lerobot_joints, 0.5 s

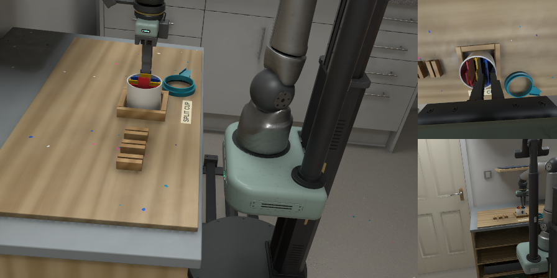R joints -23 -9 -9 119 -2 69 14, 362 75 113, 0 0 -100, 1 -100 0, 12. Torso joints 336. Camera 267 1041 569, -6 -83 -55, -99 0 12
{"j1.pos": -23.4, "j2.pos": -9.0, "j3.pos": -9.2, "j4.pos": 119.4, "j5.pos": -1.5, "j6.pos": 69.2, "j7.pos": 14.4, "grip.pos": 11, "t1.pos": 336.1}

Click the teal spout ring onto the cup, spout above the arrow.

{"j1.pos": -26.1, "j2.pos": -18.4, "j3.pos": -16.5, "j4.pos": 122.7, "j5.pos": -5.5, "j6.pos": 75.2, "j7.pos": -4.5, "grip.pos": 60, "t1.pos": 335.8}
